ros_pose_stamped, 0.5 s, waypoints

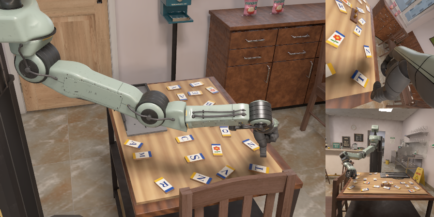R 871 -45 121, 25 -5 -97, 32 95 4, 31, tips 21 22 131, 21 91 132, 8 52 90, -13 48 79. Base. Camera 470 -1107 944, 2 85 -52, 100 -1 1
pose: {position: {x: 0.8714, y: -0.0453, z: 0.1214}, orientation: {x: 0.164, y: 0.978, z: -0.003, w: 0.130}}
gripper: {position: 0.0308}
thumb: {thumb_x: 0.0212, thumb_y: 0.0218, thumb_z: 0.1309}
index: {index_x: 0.0214, index_y: 0.0911, index_z: 0.1321}
middle: {middle_x: 0.0078, middle_y: 0.0524, middle_z: 0.0897}
ring: {ring_x: -0.0131, ring_y: 0.0482, ring_z: 0.0794}
base: {forward: 0.0000, left: 0.0000, turn_left: 0.000}

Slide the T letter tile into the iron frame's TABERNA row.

pose: {position: {x: 0.8714, y: -0.0444, z: 0.0467}, orientation: {x: 0.164, y: 0.978, z: -0.003, w: 0.130}}
gripper: {position: 0.0313}
thumb: {thumb_x: 0.0212, thumb_y: 0.0217, thumb_z: 0.1309}
index: {index_x: 0.0217, index_y: 0.0917, index_z: 0.1319}
middle: {middle_x: 0.0078, middle_y: 0.0524, middle_z: 0.0898}
ring: {ring_x: -0.0131, ring_y: 0.0482, ring_z: 0.0795}
